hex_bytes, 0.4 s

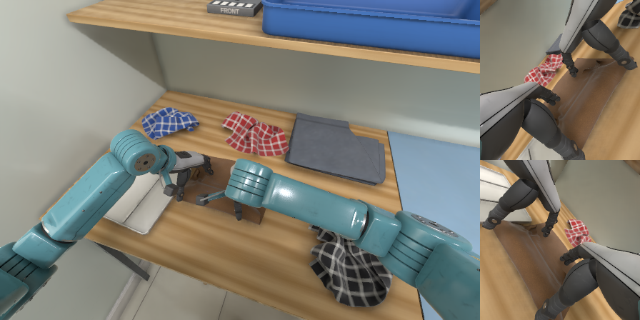R -3 496 308, -1 100 -3, -1 3 100, 96, tips 15 -12 123, 21 106 124, 4 106 125. L -124 495 347, -1 100 -4, -60 -3 -80, 96, tips 15 12 123, 21 -105 125, 4 -106 125. Base. Head 9 49. Camera 1323, 0 75 66, 100 0 0

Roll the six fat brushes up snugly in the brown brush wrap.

8218098DD8008008000008008008008008008008008008007E880B8DE800800800000800800800800800800800800800800800800800800
